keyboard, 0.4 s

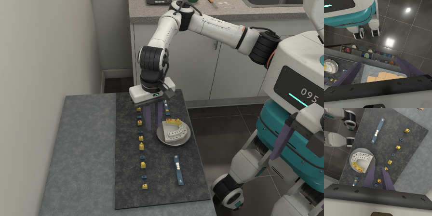R -12 631 568, 1 100 0, -91 1 -42, 23. L 319 490 293, 0 100 0, 51 0 -86, 128. Camera 1584, 2 70 72, 100 -3 0

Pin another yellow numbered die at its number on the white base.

R> a35 f36 s14 e16
